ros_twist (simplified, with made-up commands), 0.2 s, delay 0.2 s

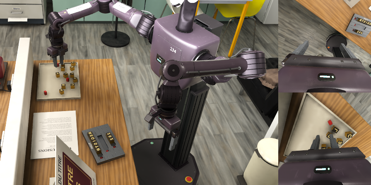R 403 -587 881, 0 1 -100, -98 -20 0, 33. L 454 327 1129, 0 1 -100, 0 -100 -1, 110. Base. Camera 1106 871 2029, -53 -56 -64, -78 62 10

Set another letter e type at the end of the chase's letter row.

right_twist: {linear: {x: 0.002, y: 0.007, z: 0.003}, angular: {x: -0.01, y: 0.00, z: 0.00}}
right_gripper: {position: 0.033}
left_twist: {linear: {x: 0.004, y: 0.009, z: -0.004}, angular: {x: -0.01, y: 0.00, z: 0.00}}
left_gripper: {position: 0.110}
cmd_vel: {linear: {x: 0.094, y: 0.190}, angular: {z: -0.39}}
